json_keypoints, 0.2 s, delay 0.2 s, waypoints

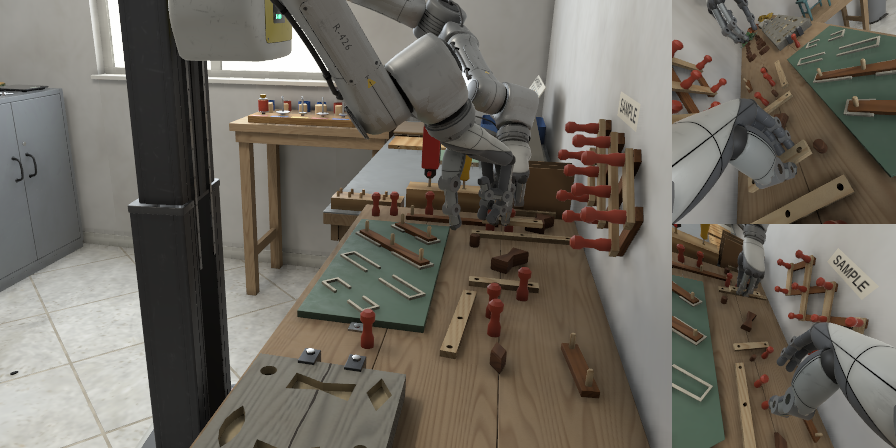R 486 -372 1003, 0 0 -100, 78 62 0, 46, tips 14 20 134, 26 82 136, 7 82 135, -11 44 71. L 572 -32 895, 1 1 -100, 7 100 1, 18, tips 16 -32 134, 26 -66 136, 7 -66 136, -11 -44 62. Camera 413 -1218 1275, -14 94 -33, 99 14 0
{"right": {"points": [486.1, -372.3, 1122.8, 460.2, -392.1, 1002.7, 512.0, -351.2, 1002.9], "thumb": [13.5, 19.7, 133.8], "index": [26.2, 81.7, 135.8], "middle": [6.9, 81.9, 135.4], "ring": [-10.7, 43.7, 70.9]}, "left": {"points": [571.0, -33.2, 1015.3, 573.0, -13.6, 895.4, 570.4, -51.1, 895.1], "thumb": [15.5, -32.0, 134.1], "index": [26.1, -65.8, 135.7], "middle": [6.9, -65.7, 135.6], "ring": [-10.6, -44.5, 62.1]}}

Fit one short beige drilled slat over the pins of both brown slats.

{"right": {"points": [485.8, -371.8, 1123.0, 460.1, -391.6, 1002.9, 511.8, -350.9, 1003.1], "thumb": [13.2, 19.5, 133.8], "middle": [6.9, 82.0, 135.3], "ring": [-10.8, 43.7, 71.0]}, "left": {"points": [468.3, -31.7, 1028.8, 465.4, -20.4, 908.8, 471.2, -42.5, 908.8], "thumb": [16.6, -43.2, 131.0], "index": [24.2, -59.1, 133.2], "middle": [6.9, -60.0, 133.5], "ring": [-10.6, -44.5, 61.6]}}
